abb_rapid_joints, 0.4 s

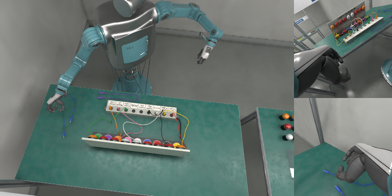R joints -18 20 54 127 6 -81 86, 257 -639 173, 58 -18 -80, -31 -95 -1, 9, tips 18 30 107, 18 65 108, 6 43 74. L joints -9 68 18 105 101 -74 -30, 370 398 189, -17 -20 -96, -77 64 0, 10, tips 18 -29 106, 18 -64 107, 7 -44 75. Torso joints 352. Base. Camera 873 -370 1293, -35 23 -91, 50 87 3
T_ROB_R: MoveAbsJ [-18.2,19.6,54.5,126.7,6.4,-80.9,85.5], vmax, fine, tool0;
T_ROB_R: g_MoveTo 9.4;
T_ROB_R: Set_thumb [17.6,29.6,106.7];
T_ROB_R: Set_index [18.0,64.6,108.0];
T_ROB_R: Set_middle [6.3,43.3,74.0];
T_ROB_L: MoveAbsJ [-8.7,67.7,18.4,105.0,101.3,-74.1,-29.8], vmax, fine, tool0;
T_ROB_L: g_MoveTo 9.8;
T_ROB_L: Set_thumb [18.0,-29.2,106.1];
T_ROB_L: Set_index [17.6,-64.3,107.5];
T_ROB_L: Set_middle [6.6,-43.6,74.6];
Set_torso [352.0];
Set_base [0.0,0.0,0.0];

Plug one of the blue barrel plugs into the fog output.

T_ROB_R: MoveAbsJ [-13.1,18.5,46.5,103.7,-1.5,-60.0,88.7], vmax, fine, tool0;
T_ROB_R: Set_thumb [17.4,29.7,106.3];
T_ROB_R: Set_index [18.0,64.8,108.0];
T_ROB_R: Set_middle [6.4,43.3,73.3];
T_ROB_L: g_MoveTo 9.6;
T_ROB_L: Set_thumb [18.1,-28.7,106.8];
T_ROB_L: Set_index [17.5,-64.0,107.4];
T_ROB_L: Set_middle [6.6,-43.7,74.7];
